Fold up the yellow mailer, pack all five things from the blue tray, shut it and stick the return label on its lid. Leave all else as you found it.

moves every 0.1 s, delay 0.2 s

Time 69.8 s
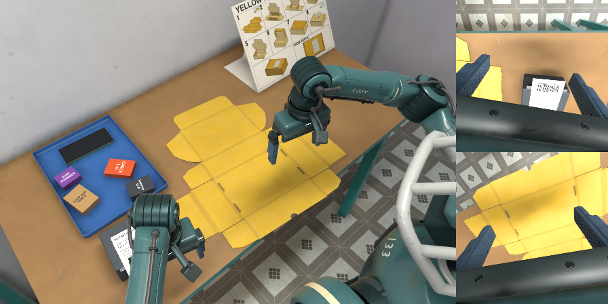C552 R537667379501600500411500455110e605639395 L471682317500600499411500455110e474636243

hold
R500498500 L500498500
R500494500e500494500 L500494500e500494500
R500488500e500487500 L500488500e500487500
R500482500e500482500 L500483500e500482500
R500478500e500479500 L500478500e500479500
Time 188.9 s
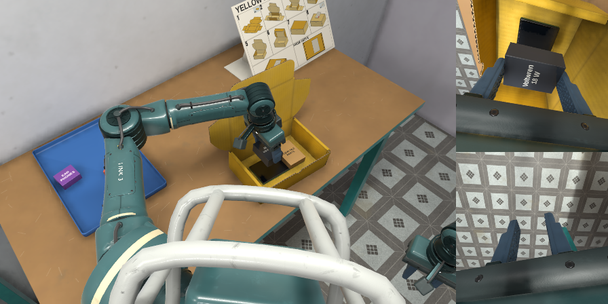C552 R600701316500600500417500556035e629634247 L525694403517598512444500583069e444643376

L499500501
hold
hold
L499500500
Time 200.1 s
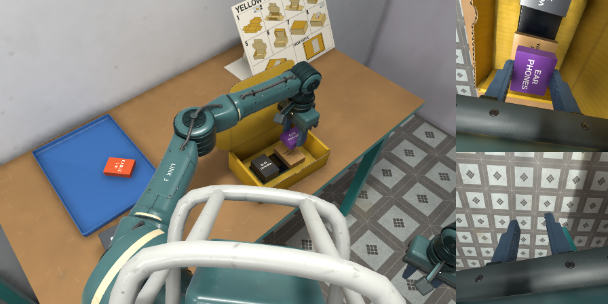C552 R600701316500600500417500556035e629634247 L545695416500600500444500583048e482643375

hold
L499502500
L499510500
L500518500
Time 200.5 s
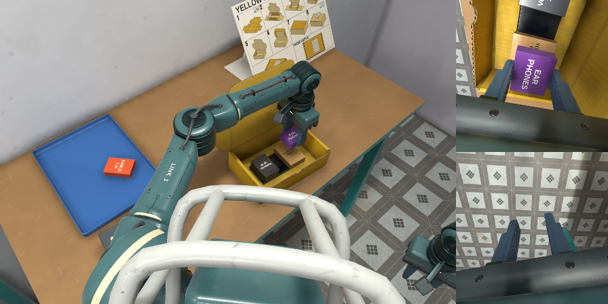C552 R600701316500600500417500556035e629634247 L544695416500600500444500583048e482643375

L500522500
L500522499
L500517499
L500512500
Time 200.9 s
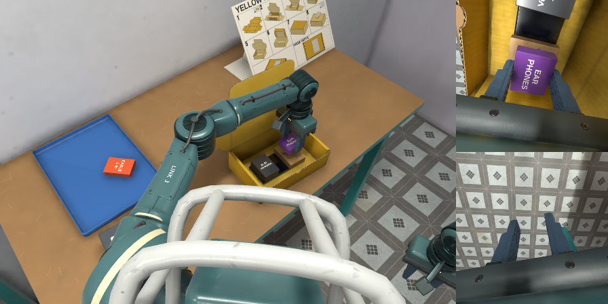C552 R600701316500600500417500556035e629634247 L544703417500600500444500583048e482646375

L500510500
L500509500
L500505500
L500502500
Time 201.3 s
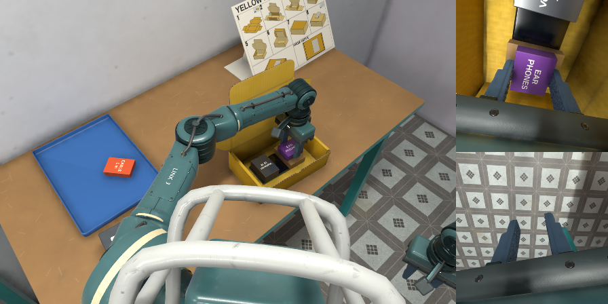C552 R600701316500600500417500556035e629634247 L544709416500600500444500583048e482650375

hold
hold
L500501500500500500514
hold
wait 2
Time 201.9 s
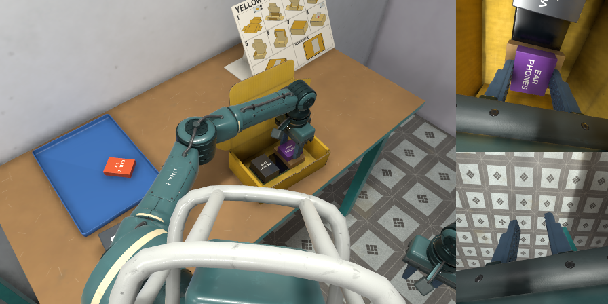C552 R600701316500600500417500556035e629634247 L544709416500600500444500583050e482650375

L500500500
hold
L495487497
L487464491
L476454483500498499500e459475508
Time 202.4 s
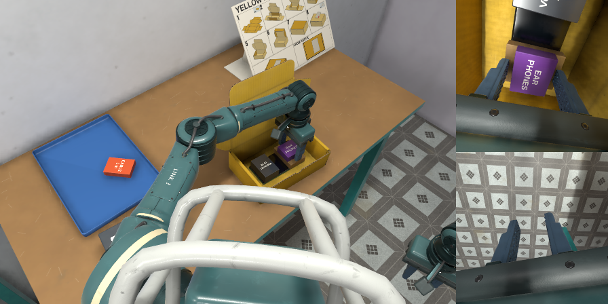C552 R600701316500600500417500556035e629634247 L544710416500600500444500583062e482650375

L465464473500496499500
L457476467500493499500
L454482463501490498500
L451485460501488498500
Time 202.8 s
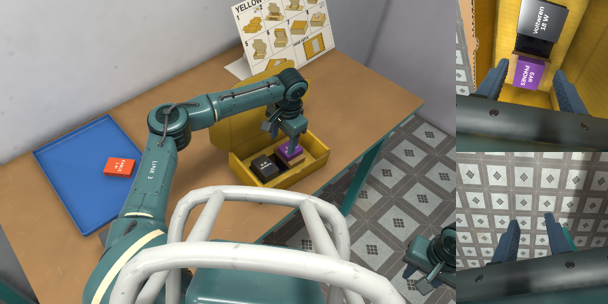C552 R600701316500600500417500556035e629634247 L534694409501600501442500581062e465642378

L450486458500488498500e439495487
L450487460500488498500
L447489465501487498500
L443494477501487499500
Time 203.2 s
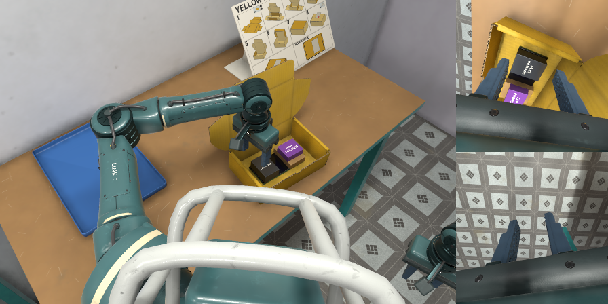C552 R600701316500600500417500556035e629634247 L513687392504600504429500570062e438640374

L440500497501487499500
L437505511502487499500
L436508517502488499500
L437508519502488499500
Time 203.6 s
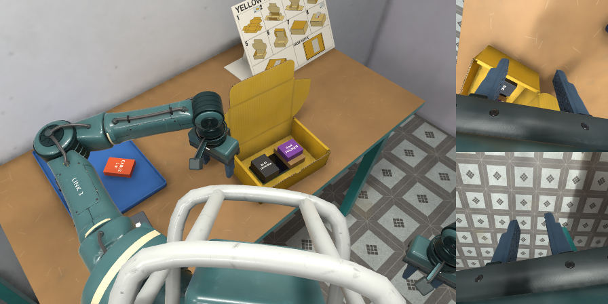C552 R600701316500600500417500556035e629634247 L489684382506599509417500555062e413642362

L438508519502488500500
L438508519503488500500e474509460
L438507518503488500500e480510463
L437507518503487500500e485508468
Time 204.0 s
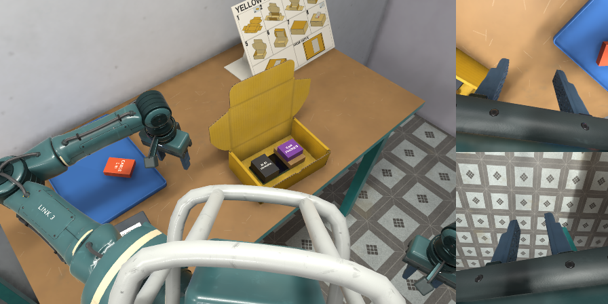C552 R600701316500600500417500556035e629634247 L461688390506599513408501539062e395646343

L437507519503487500500e487505470
L443514518503489500500e492504478
L454528516503491501500
L468532512502494501500
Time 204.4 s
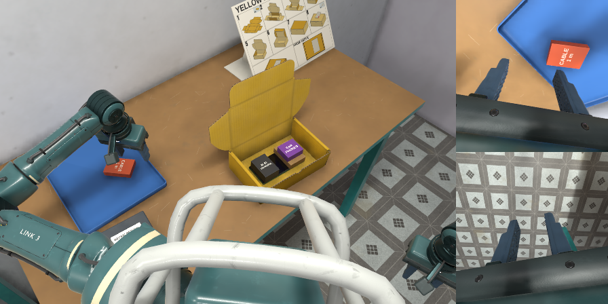C552 R600701316500600500417500556035e629634247 L433691398505598518402501520062e387650328

L485519506
hold
hold
hold
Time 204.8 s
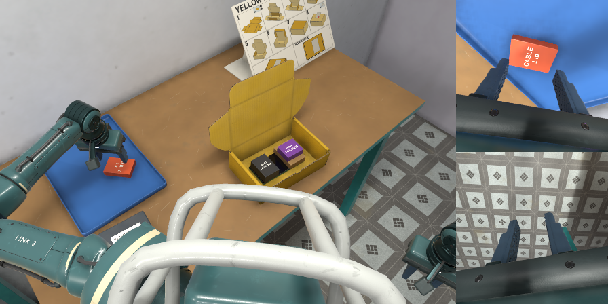C552 R600701316500600500417500556035e629633247 L418702403503598520401501511062e386650323

hold
hold
L501500500
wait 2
L500510503500500500540
L500520505500500500540
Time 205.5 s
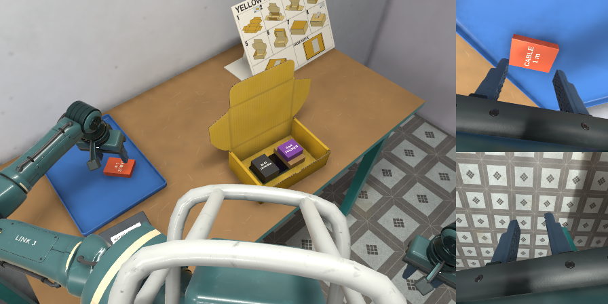C552 R600701316500600500417500556035e629633247 L419702403503598521401500511062e386650323

L500524506500500500537
L500522505
L500518504
L500515503
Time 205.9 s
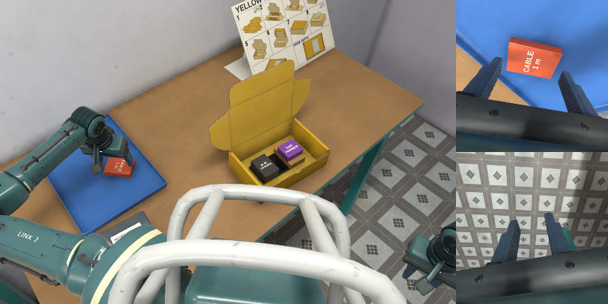C552 R600701316500600500417500556035e629633247 L419709405502598521401500511084e386650325

L500514503e502502505
L500513502e502502505
L501507502e501502502
L500502500
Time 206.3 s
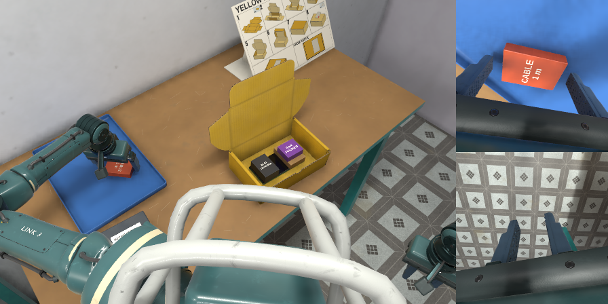C552 R600701316500600500417500556035e629634247 L419717406502598520401500511103e387649328

hold
hold
L500500500500500500468
hold
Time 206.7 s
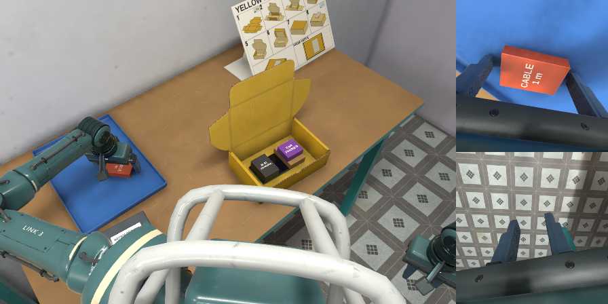C552 R600701316500600500417500556035e629633247 L419718407503598521401500511103e387650328

hold
hold
hold
hold
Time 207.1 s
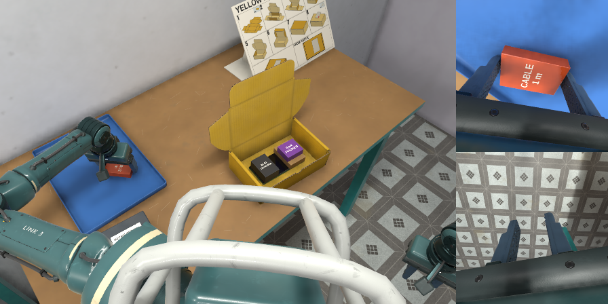C552 R600701316500600500417500556035e629633247 L419718407503598521401500511080e387650328

hold
hold
L500473500500500500504
L503447498
L518446492500504500500
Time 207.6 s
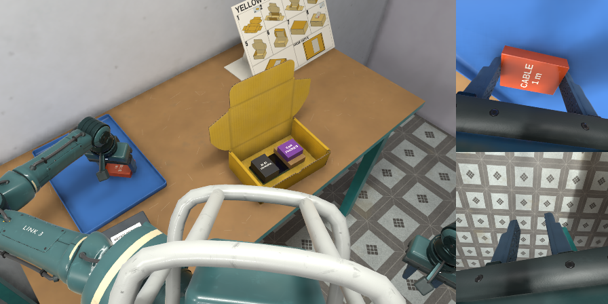C552 R600701316500600500417500556035e629633247 L419717407502598521401500511078e387650328

L534458487499508500500
L548474484499511500500e505501512
L557485481500513500500e507500517
L560490480500514500500e509497521
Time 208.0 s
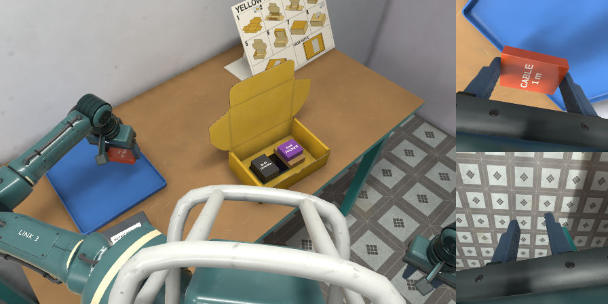C552 R600701316500600500417500556035e629633247 L429696403504598520402500519078e387649327

L560491479499514499500e512496525
L560491480499514499500
L560491480500514499500
L560491479500514499500
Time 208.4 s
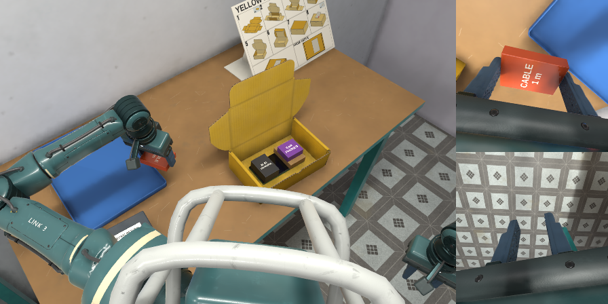C552 R600701316500600500417500556035e629634247 L455691394508598519408500539078e391649336

L559491479499514499500
L559491480499514500500
L559493483500514500500e539487536
L558500498500515499500
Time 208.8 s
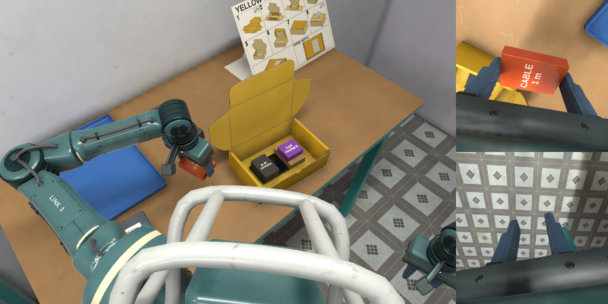C552 R600701316500600500417500556035e629634247 L482687385512598517419500558078e402645352

L554509515500515499500
L549519528500515499500
L545521537501514499500
L544519542501509499500e545502517
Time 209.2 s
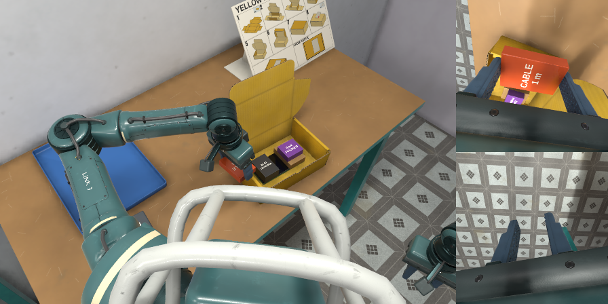C552 R600701316500600500417500556035e629634247 L507689387515598513434500575078e422641368

L541516540501504500500
L525509525
L507503509
L499499503
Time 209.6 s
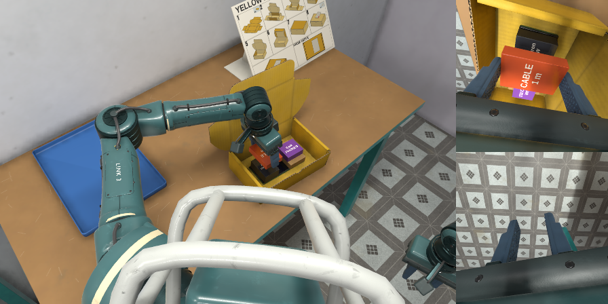C552 R601701316500600500417500556035e629634247 L525696403516598511444500583078e442642376

L499499501500500499500
hold
L499503501
L499516500
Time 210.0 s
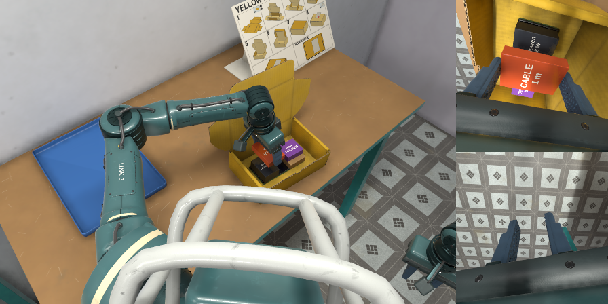C552 R600701316500600500417500556035e629634247 L526696404517598512443500582078e444643376

L499527500
L500524500
L500515500
L500510500
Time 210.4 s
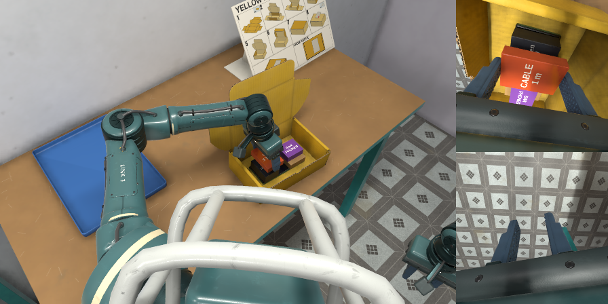C552 R600701316500600500417500556035e629634247 L525704404517598512443500582078e444646376

L499509500
L500506500
hold
hold
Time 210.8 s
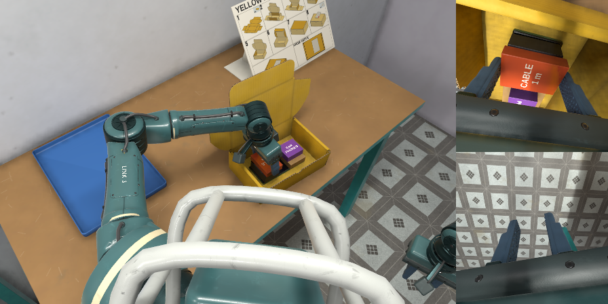C552 R600701316500600500417500556035e629634247 L525708404517598512443500582078e444648376

R495488510 L500503500499500500514
R489476521
R481481534
R476492542 L500496499
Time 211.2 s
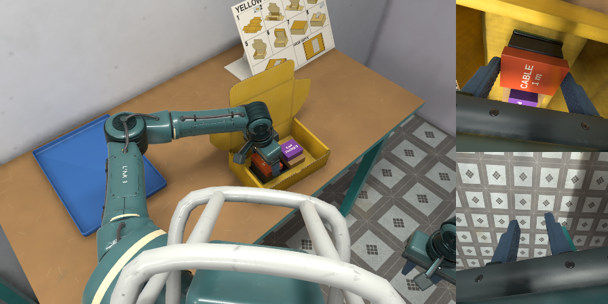C552 R599697319500600500417500556035e628633248 L526709404517598512443500582087e444648376

R474497545 L501476496
R474497546e477496546 L501457491e496481500
R474497545e474498545 L492458479
R474497546e471501543 L480469467
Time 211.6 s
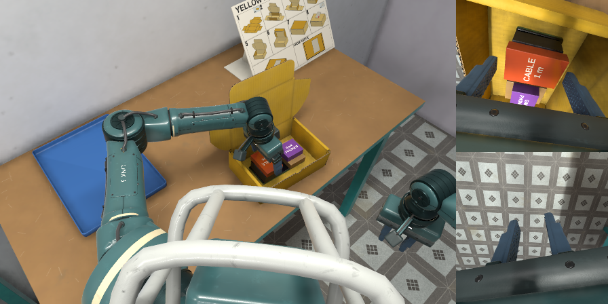C552 R589693337500600500417500556035e622631267 L526702403517598512443500582092e444647376

R473498546e467503542 L472481461
R473497546e463504540 L471488461
R475497546e459505538 L481495475
R477498543e458508534 L493499491
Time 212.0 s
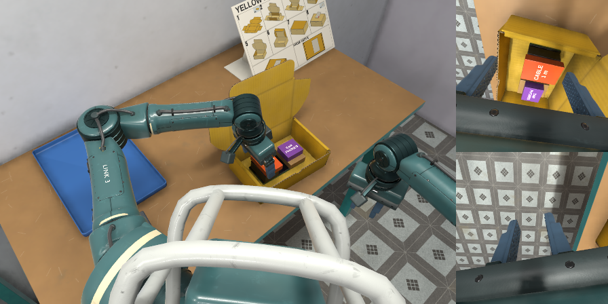C552 R577692357500600500417500556035e608630286 L517690389517598512443500582092e434640373

R486499526e473505520
R495500509e491502506
R501500501501500500500e500499500
hold
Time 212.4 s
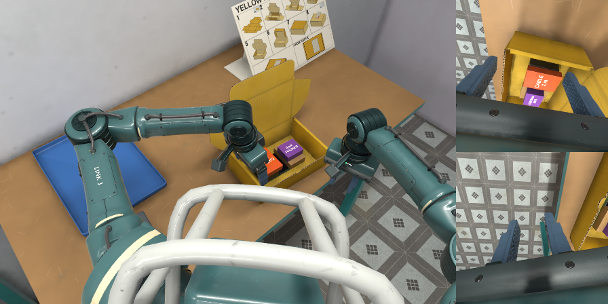C552 R568691372501600500417501556035e592633300 L513689384517598512443500582092e429640371

hold
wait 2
R501499500
R501499501
R501499501
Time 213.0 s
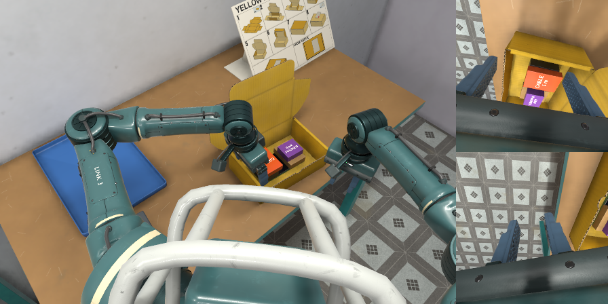C552 R569691372500600500417500556035e592633300 L513689384517598512443500582092e429640371

hold
hold
R500498500 L500498500
R500494500e500493500 L500493500e500494500
R500487500e500486500 L500486500e500487500
